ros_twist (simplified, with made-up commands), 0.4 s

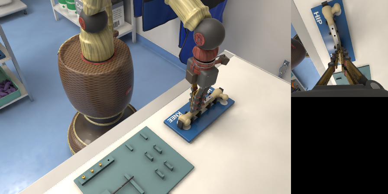R 618 -221 80, 0 0 -100, 85 -53 0, 7. Base. Camera 757 -825 730, -34 61 -72, 88 48 0

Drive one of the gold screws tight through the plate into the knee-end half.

twist: {linear: {x: -0.007, y: 0.011, z: -0.001}, angular: {x: 0.01, y: -0.01, z: -2.17}}
gripper: {position: 0.000}
cmd_vel: {linear: {x: 0.000, y: 0.000}, angular: {z: 0.000}}
